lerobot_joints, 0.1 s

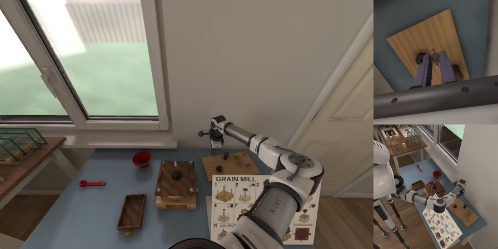R joints 47 93 -102 86 -87 78 -61, 809 -43 113, 0 0 -100, 98 18 0, 15. Torso joints 675. Base. Camera 256 16 722, 79 15 -60, 18 -98 0
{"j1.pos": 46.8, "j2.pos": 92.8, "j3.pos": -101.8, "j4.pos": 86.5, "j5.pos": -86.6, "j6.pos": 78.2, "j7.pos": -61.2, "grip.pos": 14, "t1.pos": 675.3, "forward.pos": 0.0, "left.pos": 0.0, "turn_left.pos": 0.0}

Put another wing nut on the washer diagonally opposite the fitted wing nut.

{"j1.pos": 48.3, "j2.pos": 97.1, "j3.pos": -98.3, "j4.pos": 91.5, "j5.pos": -83.1, "j6.pos": 81.4, "j7.pos": -58.5, "grip.pos": 0, "t1.pos": 675.3, "forward.pos": -0.1, "left.pos": 0.2, "turn_left.pos": 0.0}
